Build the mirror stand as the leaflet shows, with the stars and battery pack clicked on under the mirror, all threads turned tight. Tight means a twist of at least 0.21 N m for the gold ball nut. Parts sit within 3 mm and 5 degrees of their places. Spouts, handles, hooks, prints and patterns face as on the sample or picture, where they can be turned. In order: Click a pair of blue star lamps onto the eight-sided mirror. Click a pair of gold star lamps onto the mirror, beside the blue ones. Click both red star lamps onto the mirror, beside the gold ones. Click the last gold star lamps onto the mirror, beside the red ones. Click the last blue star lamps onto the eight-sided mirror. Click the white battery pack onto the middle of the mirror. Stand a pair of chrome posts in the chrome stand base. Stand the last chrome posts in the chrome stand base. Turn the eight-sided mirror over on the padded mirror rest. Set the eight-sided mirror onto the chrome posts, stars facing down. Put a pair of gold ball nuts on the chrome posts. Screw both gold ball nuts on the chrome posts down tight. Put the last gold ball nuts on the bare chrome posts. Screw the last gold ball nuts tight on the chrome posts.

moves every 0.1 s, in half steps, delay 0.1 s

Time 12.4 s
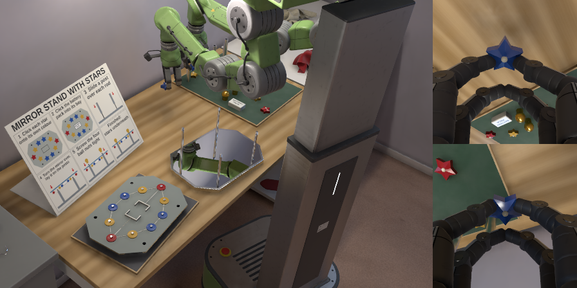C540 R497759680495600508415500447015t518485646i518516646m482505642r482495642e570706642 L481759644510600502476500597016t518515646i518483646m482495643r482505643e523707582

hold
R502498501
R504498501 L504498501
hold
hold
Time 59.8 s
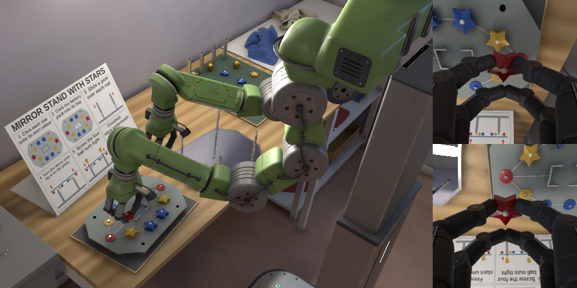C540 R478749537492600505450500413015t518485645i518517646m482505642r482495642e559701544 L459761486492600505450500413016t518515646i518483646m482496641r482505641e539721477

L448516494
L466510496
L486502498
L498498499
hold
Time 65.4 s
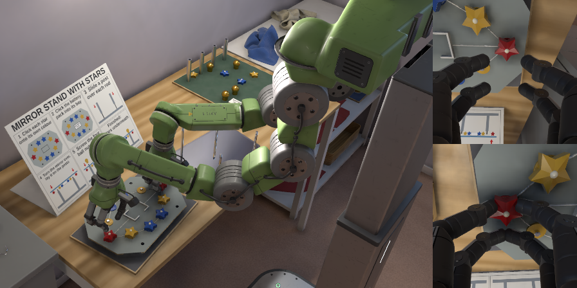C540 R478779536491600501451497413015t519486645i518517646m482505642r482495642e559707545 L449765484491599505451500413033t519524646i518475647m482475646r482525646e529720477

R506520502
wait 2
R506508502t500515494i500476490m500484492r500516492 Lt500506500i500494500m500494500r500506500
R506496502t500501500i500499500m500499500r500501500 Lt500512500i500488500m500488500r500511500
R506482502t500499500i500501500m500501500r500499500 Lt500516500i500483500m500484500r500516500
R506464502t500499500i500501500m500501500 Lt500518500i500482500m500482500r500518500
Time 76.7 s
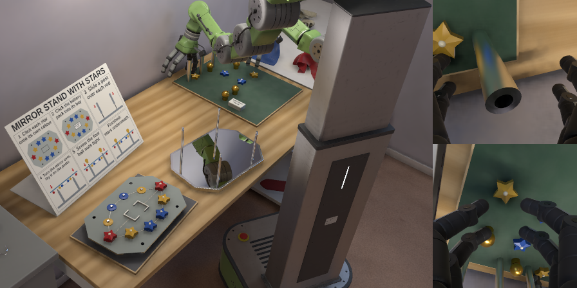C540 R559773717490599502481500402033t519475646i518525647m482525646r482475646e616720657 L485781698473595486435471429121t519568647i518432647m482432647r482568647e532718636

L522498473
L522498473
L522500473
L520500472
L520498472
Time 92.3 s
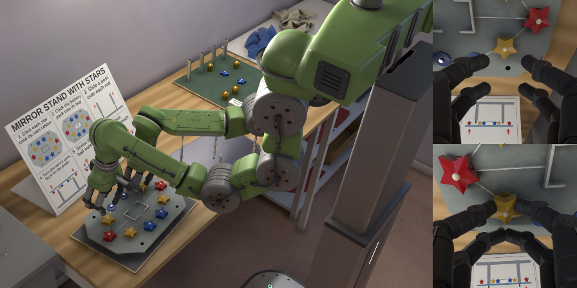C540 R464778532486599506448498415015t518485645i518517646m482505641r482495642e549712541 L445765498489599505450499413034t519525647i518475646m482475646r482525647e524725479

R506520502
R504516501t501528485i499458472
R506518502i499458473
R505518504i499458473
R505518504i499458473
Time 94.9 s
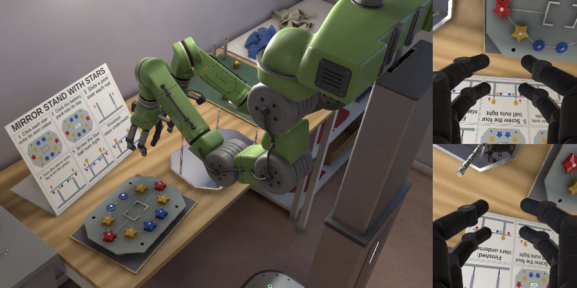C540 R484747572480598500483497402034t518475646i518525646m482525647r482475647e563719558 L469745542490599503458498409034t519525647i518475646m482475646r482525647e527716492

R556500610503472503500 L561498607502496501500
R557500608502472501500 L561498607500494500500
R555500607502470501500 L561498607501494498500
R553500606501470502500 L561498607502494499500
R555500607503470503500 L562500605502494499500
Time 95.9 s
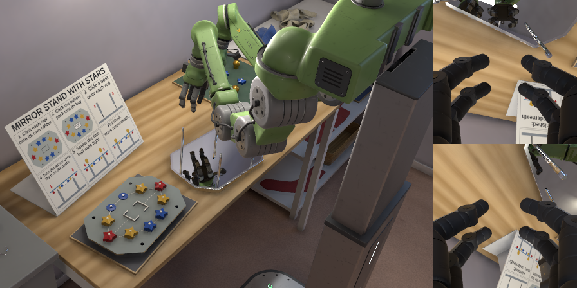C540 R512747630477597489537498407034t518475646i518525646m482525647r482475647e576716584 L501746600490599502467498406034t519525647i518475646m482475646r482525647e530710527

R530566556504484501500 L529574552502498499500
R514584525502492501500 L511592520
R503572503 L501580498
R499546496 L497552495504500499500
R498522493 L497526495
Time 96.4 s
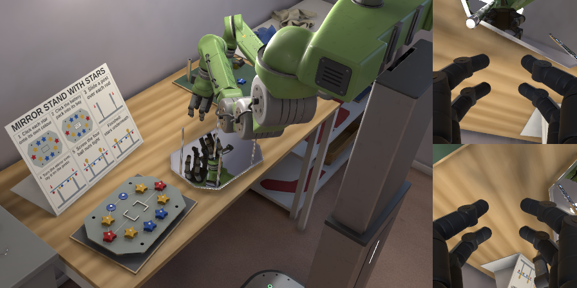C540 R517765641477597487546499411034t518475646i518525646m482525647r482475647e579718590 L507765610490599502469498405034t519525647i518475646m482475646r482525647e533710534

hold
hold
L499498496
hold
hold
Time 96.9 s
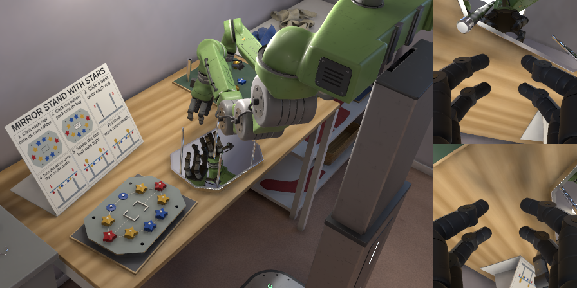C540 R517767641477597488546500411034t518475646i518525646m482525647r482475647e579719589 L507768610490599503469499405034t519525647i518475646m482475646r482525647e533711533

R501498496
R501498496 L499498496
R500498494 L497498495
L497498495
hold
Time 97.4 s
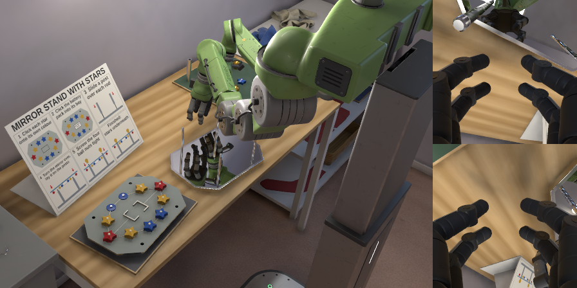C540 R517767641477597488546500411034t518475646i518525646m482525647r482475647e579719589 L506768609490599503469500405034t519525647i518475646m482475646r482525647e533711533

hold
hold
B503498498
B509492493
B518483487
L499502504 B526475481
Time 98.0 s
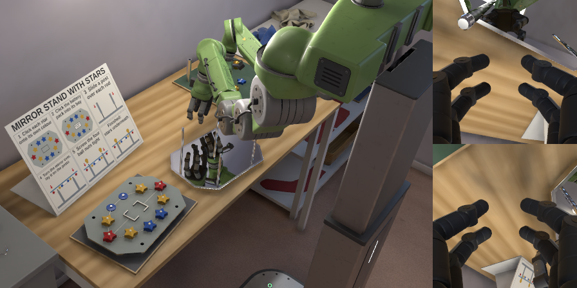C540 R517766642477597489545500411034t518475646i518525646m482525647r482475647e580719591 L506767611490599503468500405034t519525647i518475646m482475646r482525647e532711536

B533469476
B539463471
B544458467
B546455465
B547454464
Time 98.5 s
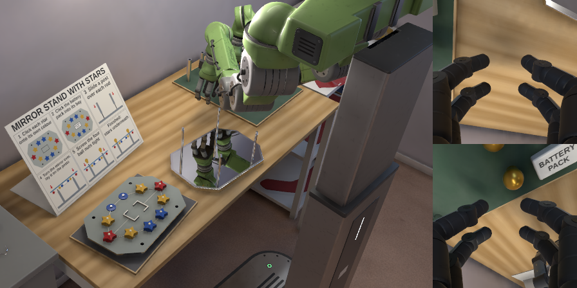C540 R528767675476597491537500407034t518475646i518525646m482525647r482475647e585719617 L514768645491600504459500409034t519525647i518475646m482475646r482525647e533711567

B547454464
B546456465
B543458468
B539462471
B533468475
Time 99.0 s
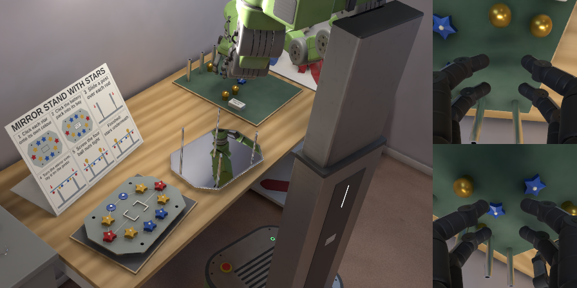C540 R550767720475597494523500403034t518475646i518525646m482525647r482475647e599719657 L532768693491600505447499415034t519525647i518475646m482475646r482525647e540711615

B527475480
B519483486
B510490492
hold
hold
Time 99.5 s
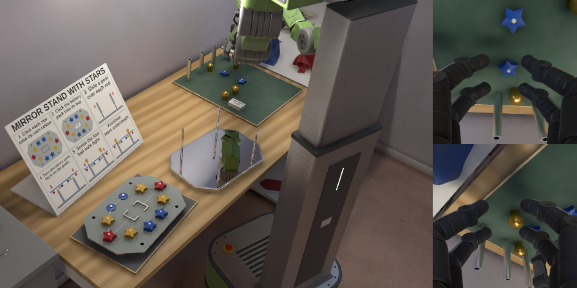C540 R560767737474597495518500402034t518475646i518525646m482525647r482475647e605719668 L541768711491600505442499418034t519525647i518475646m482475646r482525647e544711629

hold
hold
hold
hold
hold
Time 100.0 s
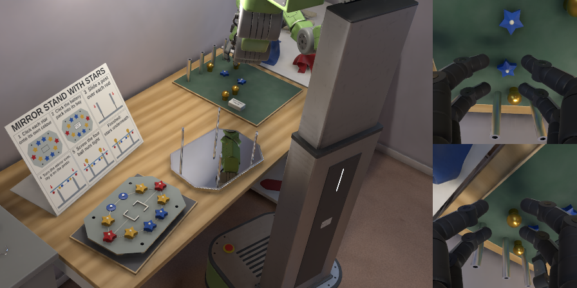C540 R560767736474597496518500402034t518475646i518525646m482525647r482475647e605719668 L540768709491599505442500418034t519525647i518475646m482475646r482525647e544711629

hold
hold
hold
L505502491
L511508484
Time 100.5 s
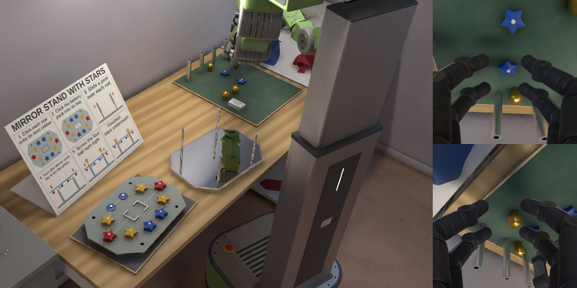C540 R560767736474597495518500402034t518475646i518525646m482525647r482475647e605719668 L541768710491599506442500418034t519525647i518475646m482475646r482525647e544711629

L518516474
L522520467
L519518468
L513512477
L506506487
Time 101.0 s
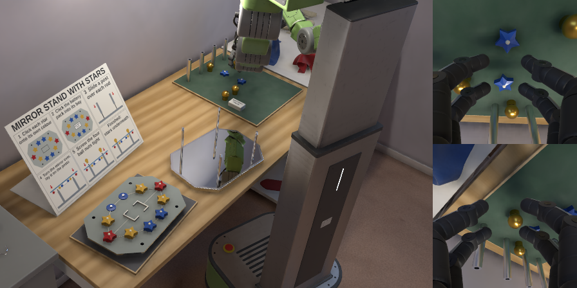C540 R560767737474597495518500402034t518475646i518525646m482525647r482475647e605719669 L545772704491599506442500418034t519525647i518475646m482475646r482525647e545716623

hold
hold
hold
hold
hold
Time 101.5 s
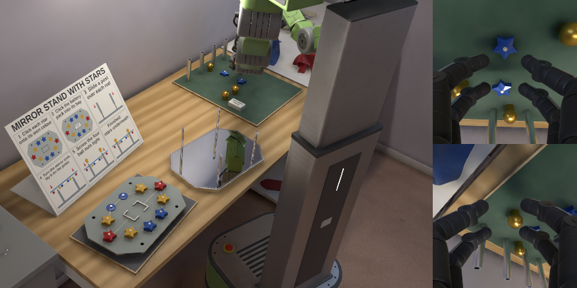C540 R560767737474597495518500402034t518475646i518525646m482525647r482475647e605719669 L546773703491599505442499418034t519525647i518475646m482475646r482525647e546717622

L501498498
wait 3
L501514496
L501532496502500499500
L501544496
L499548496
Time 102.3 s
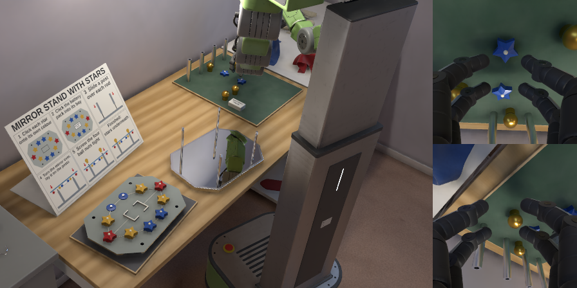C540 R560767737474597495518500402034t518475646i518525646m482525647r482475647e605719669 L546776703492599506442500418034t519525647i518475646m482475646r482525647e546718622

L499544496
L499534496
L501516498
hold
hold
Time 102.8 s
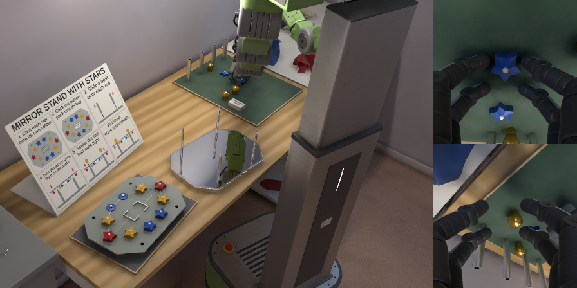C540 R560767737474597495518500402034t518475646i518525646m482525647r482475647e605719669 L546786703492599506442500418034t519525647i518475646m482475646r482525647e546718622

Lt500497500i500502500m500502500r500497500
L499500498t500491500i500508500m500508500r500491500
Lt500488500i500511500m500511500r500488500
Lt500490499i500508500m500508500r500492499
Lt500491496i500512496m500512496r500488495
L501502498t500480491i500526487m500525488r500475487
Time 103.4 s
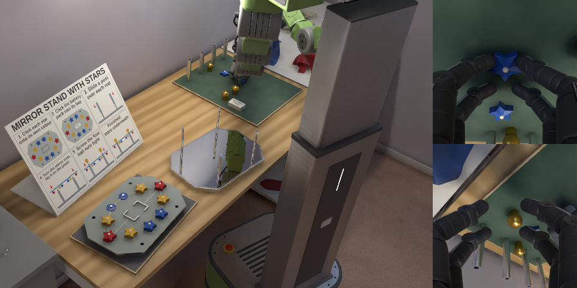C540 R560767736474597495518500402034t518475646i518525646m482525647r482475647e605719669 L546786702492599506442500418020t519518647i518483647m482484646r482515647e546718622

Lt500471484i500539475m500536477r500464477
Lt500470484i500540475r500470480
Lt500469483i500540475m500529480r500471481
hold
hold
L501484498
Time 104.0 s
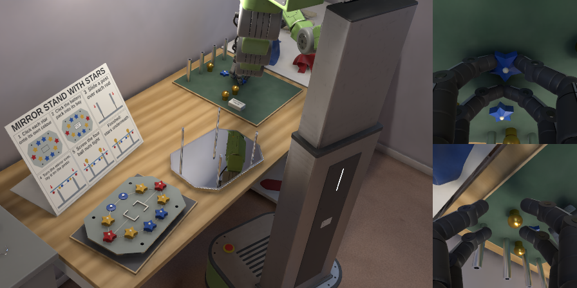C540 R560767737474597495518500402034t518475646i518525646m482525647r482475647e605719669 L546786702492599506442500418016t519516646i518485645m482494642r482504641e546718622

L497466495
L483444485
L465434469500504500500
L439444450500508500500
L418462431498510499500
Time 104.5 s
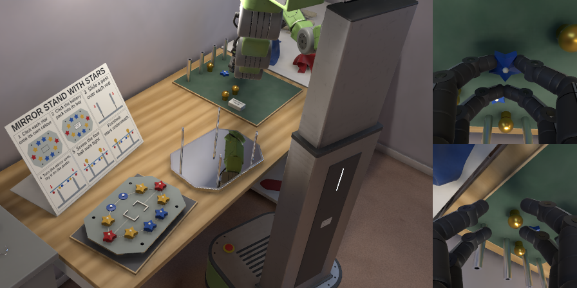C540 R560767737474597495518500402034t518475646i518525646m482525647r482475647e605719669 L543776700492599507441501419016t519516646i518485645m482494642r482504641e544720618

L408474422498510501500
R499496498 L407476424498510501500
R501484498 L407476424498510501500
R495472495 L408476422498510501500
R469470477 L408476422498510501500
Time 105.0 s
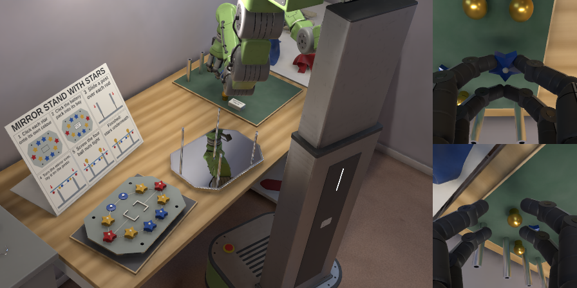C540 R560766736474597495518500402034t518475646i518525646m482525647r482475647e605719669 L520768681493599508434501425016t519516646i518485645m482494642r482504641e536727603

R442472456 L406476421498510501500
R423482443 L406476421499510502500
R412494436 L406476421500512500500
R409500433 L406476421498512501500
R412506436 L407476424498510501500
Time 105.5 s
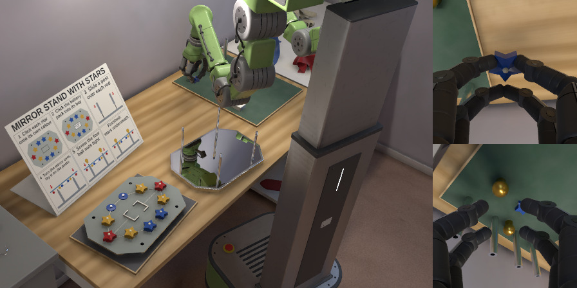C540 R545760725475597496518500402034t518475646i518525646m482525647r482475647e599719664 L496762661494599509427501432016t519516646i518485645m482494642r482504641e531729591

R431532449 L412478427498510501500
R452554464 L420480431498510501500
R476554481 L440484448
R495538495e499508496 L464488467499504502500e489484495
R504520499 L483494485
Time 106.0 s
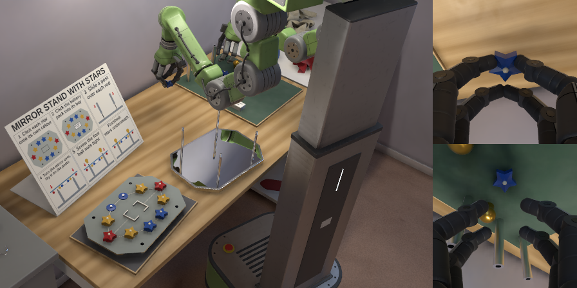C540 R528769714475597495518500402034t518475646i518525646m482525647r482475647e593722659 L474756643494599509421501439016t519516646i518485645m482494642r482504641e525726585

hold
hold
hold
hold
L501498498
R502498501
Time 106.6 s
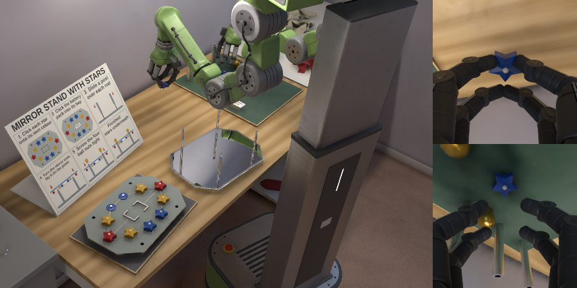C540 R528772714475597495518500402034t518475646i518525646m482525647r482475647e594722658 L472756641494599508420500440016t519516646i518485645m482494642r482504641e525724585

R503498503
L502498499
hold
hold
R501514496
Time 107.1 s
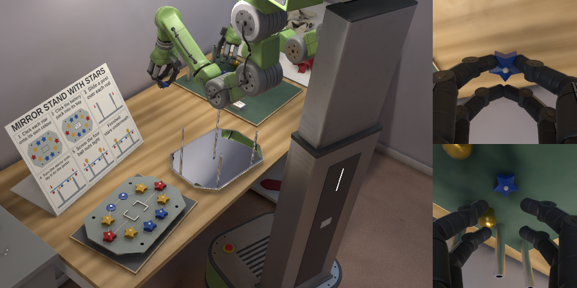C540 R529772714475597495518500402034t518475646i518525646m482525647r482475647e594722658 L472756641494599508420500440016t519516646i518485645m482494642r482504641e525724585

R501532496
R503544497
R503548497500498500500
R503544497
R501534498
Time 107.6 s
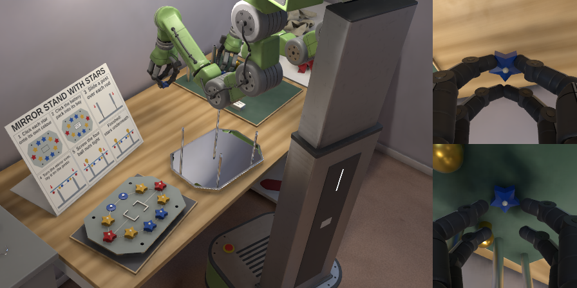C540 R529782714475597495519499402034t518475646i518525646m482525647r482475647e594723658 L472756641494599508420500440016t519516646i518485645m482494642r482504641e525724585

R500516500
R502504499
hold
Rt501502500i500498500m500497500r500503500
Rt501508500i500493500m500492500r500509500
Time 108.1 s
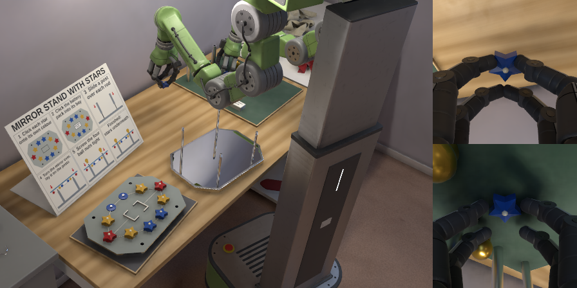C540 R529785714475597495519500402034t518475646i518525646m482525647r482475647e594724658 L472756641494599508420500440016t519516646i518485645m482494642r482504641e525724585

Rt500511500i500489500m500488500r500512500
Rt500511500i500488500m500489500r500507500
R500502500t500504500i500489500m500495500r500506500
Rt500504498i500491497m500493497r500508497
R500504500502500501500t500516492i500474488m500479489r500524488
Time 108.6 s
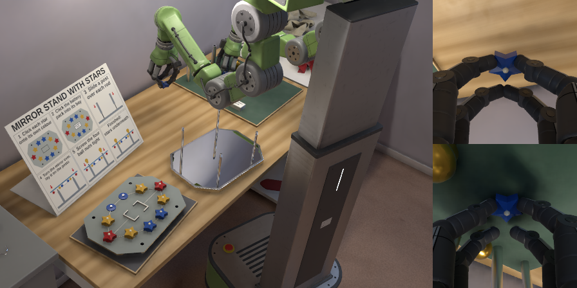C540 R529785713475597495518499402019t519485647i518520648m482513647r482486647e594724658 L472755641494599508420500440016t519516646i518485645m482494642r482504641e525724585

Rt500526485i500461477m500466478r500535477
Rt500529483i500458474m500468477r500532477
Rt500529483i500458474m500469478r500531478
R502500501t500528484m500469479
Rr500530479
hold
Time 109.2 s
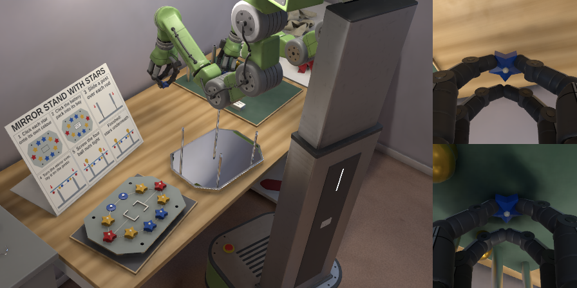C540 R529786714475597495518500402015t518487645i518518646m482505642r482496642e594724658 L472756641494599508420500440016t519516646i518485645m482494642r482504641e525724585

R502498501
R502486501
R501466498t500526486i500461477m500472482r500528482
R501440498t500520491i500469485m500479489r500520489
R502422499t500514495i500477491m500488495r500512495
R502414499t500516494i500475489m500485493r500515493
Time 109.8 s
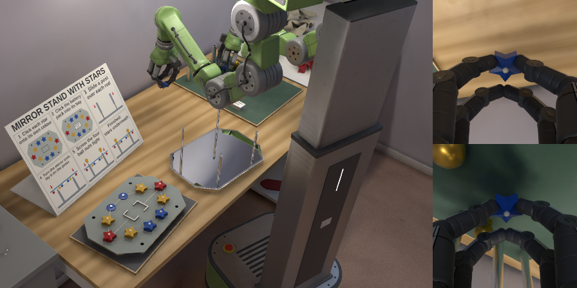C540 R529777714475597496518500402016t518486646i518518646m482506643r482495643e594723657 L472756641494599508420500440016t519516646i518485645m482494642r482504641e525724585

R499412498498502499500t500520491i500471486m500481489r500519489
R489414488498510499500t500523488i500467483m500477486r500523486
R476422476500520500500t500526486i500463480m500473483r500526483
R453446451500540500500t500528483i500460476m500470479r500530479
R430470430498558499500t500529483i500458474m500469478r500531478
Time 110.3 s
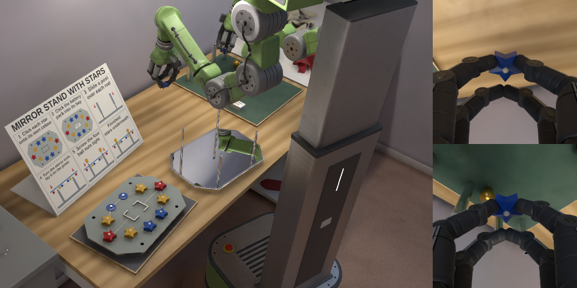C540 R525755710474597499507501400015t518486646i518518646m482505643r482496643e592720658 L472756641494599508420500440016t519516646i518485645m482494642r482504641e525724585

R419488419498568499500
R416494416500572500500t500528484
R416500416500574500500
R417500418499572502500
R424508424499566502500
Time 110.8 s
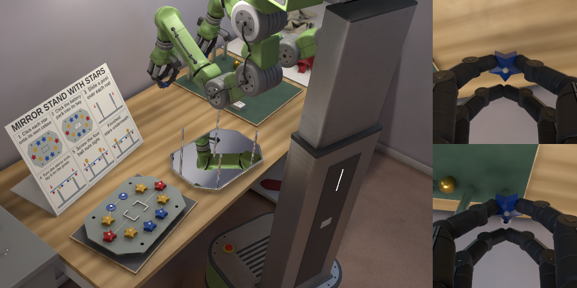C540 R503753689479597514446501416015t518487646i518518646m482505643r482496643e582720647 L472756641494599508420500440016t519516646i518485645m482494642r482504641e525724585

R434516433499558502500
R462526458499536502500
R488528484499514502500
R502520499
Rt500523488i500464481m500475485r500524485
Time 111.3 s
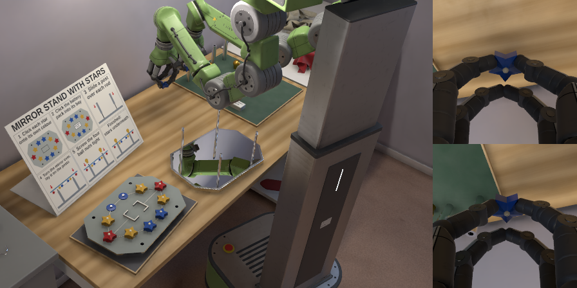C540 R491759678485597521420501439015t518487646i518518646m482505643r482496643e572717641 L472756641494599508420500440016t519516646i518485645m482494642r482504641e525724585

Rt500517492i500473488m500483491r500516491
Rt500512495i500479492m500489495r500511495
hold
B497505504
B491514512
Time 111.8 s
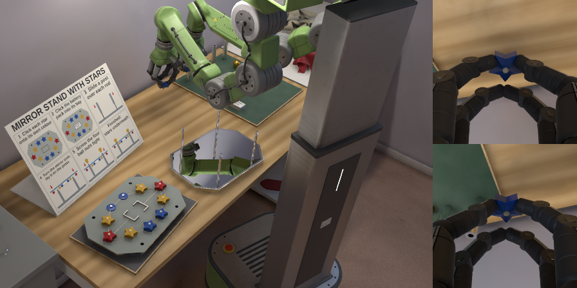C540 R491759677484597520421500439016t518486646i518518646m482506644r482495644e572717640 L471756640494599508421500439016t519516646i518485645m482494642r482504641e525724584

B484523521
B477532529
B471540536
B466546542
B463550546
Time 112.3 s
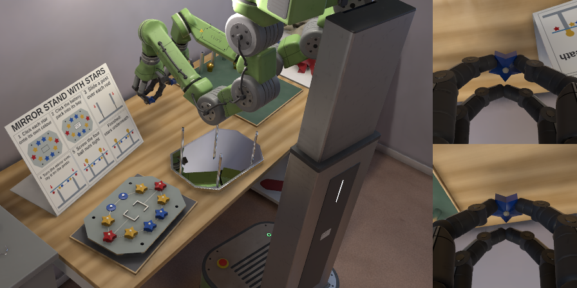C540 R476759649482597518427500432016t518486646i518518646m482506644r482495644e562717623 L460756610493599508427500432016t519516646i518485645m482494642r482504641e520724563

B461553548
B461554549
B461553549
B463550546
B466546542
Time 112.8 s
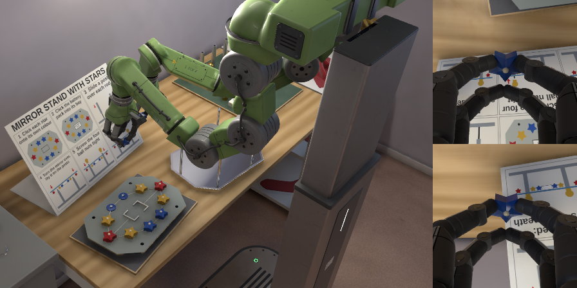C540 R455759593480597515441500420016t518486646i518518646m482506644r482495644e545717584 L447756551492599506440500420016t519516646i518485645m482494642r482504641e514724517

B470540537
B475534531
B482525523
B490516514
L502498507498500499500 B496506506
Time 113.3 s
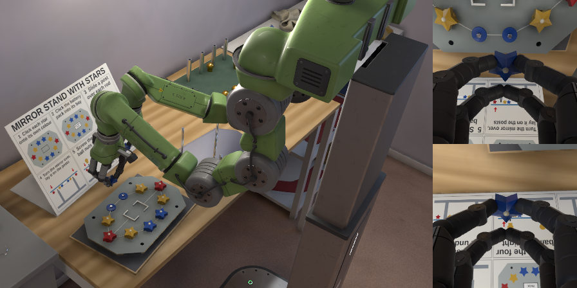C540 R448759553478597513451500413016t518486646i518518646m482506644r482495644e537717552 L445756511491599506450501413016t519516646i518485645m482494642r482504641e515724482

hold
hold
hold
hold
hold
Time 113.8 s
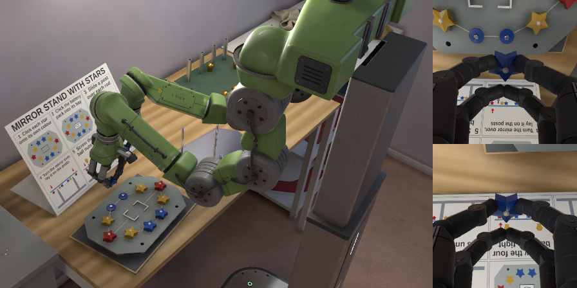C540 R448759554478597512451500413016t518486646i518518646m482506644r482495644e537717551 L445755513491600505450500413016t519516646i518485645m482494642r482504641e515724481

L501500496
hold
hold
hold
L504506501
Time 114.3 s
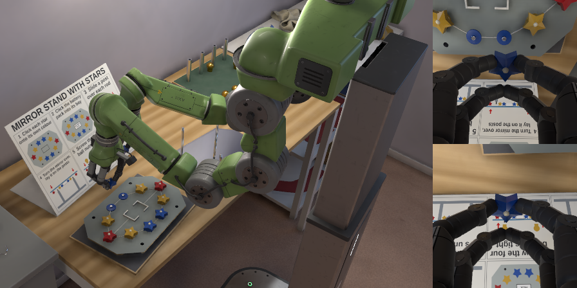C540 R448759554478597513451500413016t518486646i518518646m482506644r482495644e537717551 L444756512491600505450500413016t519516646i518485645m482494642r482504641e515724481

L504516501499500502500
L503530503499500504500
L505538505499502504500
L505534504
L503522503
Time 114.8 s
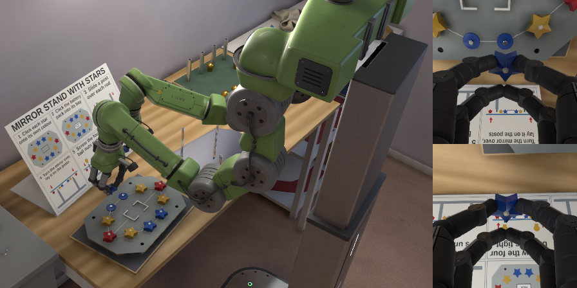C540 R448759553478597513451500413016t518486646i518518646m482506644r482495644e537717551 L445763512490599504450499414016t519516646i518485645m482494642r482504641e517727481

L503508503501500502500
hold
hold
Rt500514494r500512494
hold
hold
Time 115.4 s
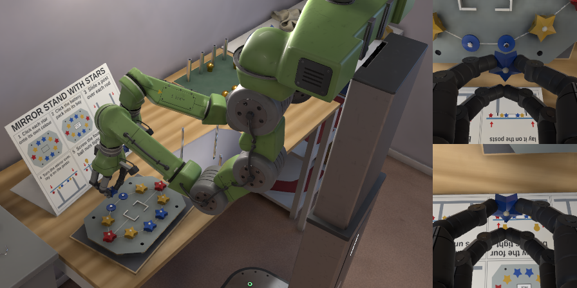C540 R448759553478597513451500413016t518486646i518518646m482506644r482495644e537717551 L445765513489599505450498414016t519516646i518485645m482494642r482504641e518729480

L504500501
hold
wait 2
L502514501498500499500
L501532498
L501546498
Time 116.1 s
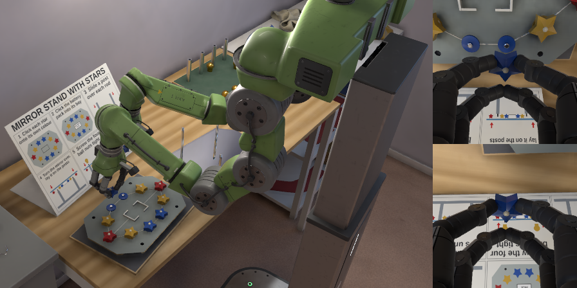C540 R448759553478597513451500413016t518486646i518518646m482506644r482495644e537717551 L445767513489599504450498414016t519516646i518485645m482494642r482504641e519730480

L502550499
L502538499
L502524499
L502516499
L504514499
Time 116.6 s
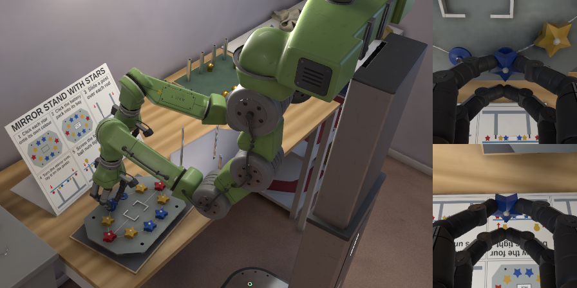C540 R448759553478597513451500413016t518486646i518518646m482506644r482495644e537717551 L445777512489599504450498414016t519516646i518485645m482494642r482504641e520732479

L502512501i501540475
L502512501i501540476
L502514501t499470484i501540476
L504516501i501540476
L504516499i501540476
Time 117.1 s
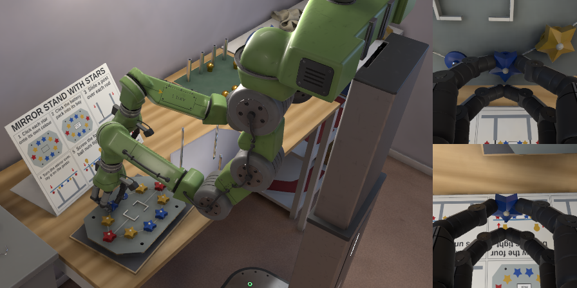C540 R448759553478597513451500413016t518486646i518518646m482506644r482495644e537717551 L445779512489599504450498414016t519516646i518485645m482494642r482504641e520732479

Li501540476
hold
hold
L502504499t500477489i500532484m500523487r500478487
L504494501t500492497i500512496m500508496r500492496
L502480501t500501500i500500501m500499500r500501500
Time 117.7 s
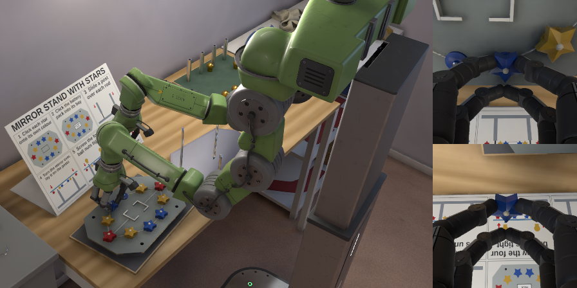C540 R448759554478597513451500413016t518486646i518518646m482506644r482495644e537717551 L445779512489599504450498414016t518516646i518484645m482494642r482504642e520732479

R503498497 L501466496t500501500i500499500
R506500485 L495446480t500501499i500499499m500499499r500501499
R509502467 L493440459t500504500i500497499m500496500r500504500
R514508437 L483452435t500508501i500492501m500487503r500514503
R515514411502500501500 L477470421t500506501m500486503r500516504
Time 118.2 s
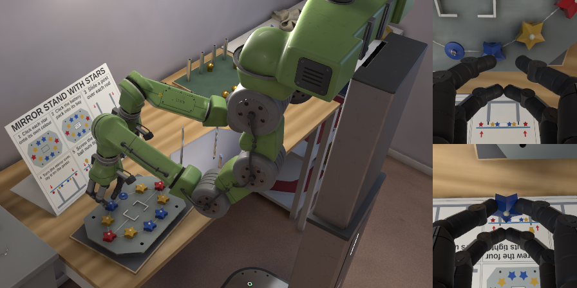C540 R448760549478597513451500413016t518486646i518518646m482506644r482495644e537717550 L443768506489599504450498414022t518520646i518482645m482490643r482508642e519730479

R516518401 L477484433m500488503r500514504
R515516404 L487492457r500508502
R512512429 L495496480t500501500i500498500m500496501r500504501
R510506457499500502500
R507502481 Lr500502500
